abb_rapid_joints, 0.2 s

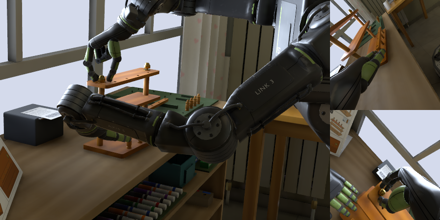R joints 92 27 -88 103 56 -88 83, 530 -68 197, -1 -1 -100, 99 -14 -1, 19, tips 15 30 124, 24 65 126, 6 65 126, -10 42 57, -22 42 51. L joints 47 15 -38 62 81 -87 -78, 506 54 11, -3 -15 -99, 23 96 -16, 30, tips 56 -104 74, 27 -144 97, 4 -154 102, -18 -145 98, -40 -123 85. Torso joints 393. Base. Camera 372 1247 469, 0 -97 -26, -100 -1 6
T_ROB_R: MoveAbsJ [92.0,27.1,-88.3,102.7,55.7,-88.3,83.3], vmax, fine, tool0;
T_ROB_R: g_MoveTo 19.5;
T_ROB_R: Set_thumb [14.8,30.5,123.9];
T_ROB_R: Set_index [24.2,65.0,125.7];
T_ROB_R: Set_middle [6.3,64.9,126.0];
T_ROB_R: Set_ring [-9.7,41.6,56.6];
T_ROB_R: Set_little [-22.0,42.0,50.9];
T_ROB_L: MoveAbsJ [47.2,15.1,-38.1,62.4,81.4,-86.7,-78.2], vmax, fine, tool0;
T_ROB_L: g_MoveTo 29.9;
T_ROB_L: Set_thumb [55.5,-103.9,74.4];
T_ROB_L: Set_index [27.2,-143.7,96.7];
T_ROB_L: Set_middle [4.3,-153.8,101.8];
T_ROB_L: Set_ring [-17.5,-144.7,97.6];
T_ROB_L: Set_little [-40.0,-123.2,84.8];
Set_torso [393.2];
Set_base [0.0,0.0,0.0];

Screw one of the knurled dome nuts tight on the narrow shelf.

T_ROB_R: MoveAbsJ [90.2,34.0,-86.0,103.3,61.4,-72.3,55.9], vmax, fine, tool0;
T_ROB_R: g_MoveTo 28.1;
T_ROB_R: Set_thumb [15.1,26.2,123.9];
T_ROB_R: Set_index [23.7,68.6,125.3];
T_ROB_R: Set_middle [6.3,68.9,125.6];
T_ROB_R: Set_ring [-9.7,40.6,62.3];
T_ROB_R: Set_little [-21.5,39.8,55.0];
T_ROB_L: MoveAbsJ [47.1,15.1,-38.0,62.3,81.5,-86.7,-78.2], vmax, fine, tool0;
T_ROB_L: g_MoveTo 29.7;
T_ROB_L: Set_thumb [55.7,-103.8,75.0];
T_ROB_L: Set_index [27.2,-143.6,96.8];
T_ROB_L: Set_ring [-17.6,-145.1,97.4];
T_ROB_L: Set_little [-40.0,-123.6,84.0];
Set_base [0.0,0.1,0.0];
